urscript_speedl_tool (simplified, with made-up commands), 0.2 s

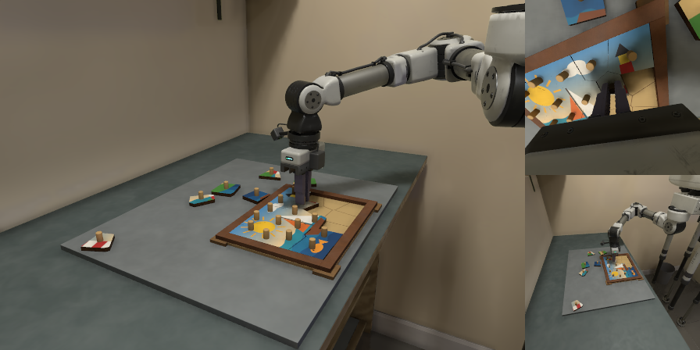R 86 347 784, 0 100 -1, 60 0 80, 10. Base. Camera 390, -1 35 94, 100 1 0

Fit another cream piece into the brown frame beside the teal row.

speedl(in_tool([0.000, 0.000, 0.000, 0.00, 0.00, 0.00]), a=5)
rq_move(190)
set_base([0.000, 0.000, 0.00])
